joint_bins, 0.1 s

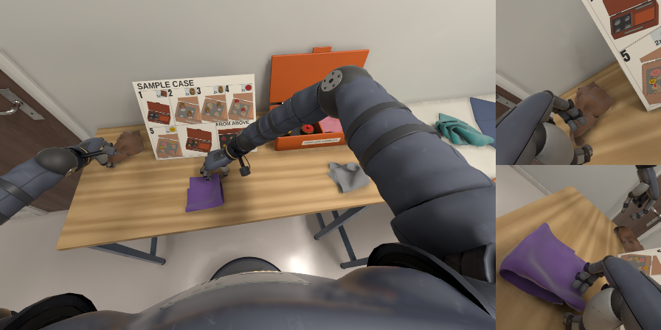R joints 86 3 -142 72 18 18 67, 490 62 868, 0 11 -99, 0 99 11, 36, tips 15 21 125, 24 72 125, 7 72 126, -10 40 66, -22 39 59. L joints 30 68 -49 101 30 -46 57, 556 409 963, 14 2 -99, -98 -17 -14, 28, tips 15 -25 124, 24 -68 126, 6 -68 125, -10 -40 66, -21 -39 60. Torso joints 829. Base. Head -8 58. Camera 118 -9 1525, 52 -7 -85, -14 -99 0

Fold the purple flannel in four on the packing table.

128 128 128 128 128 128 128 82 128 132 128 128 125 128 128 124 128 128 128 128 128 128 128 128 128 128 128 128 128 128 75 128 128 128 128 128 128 128 128 128 128 128 128 128 128 128 128 128 128 128 128 128
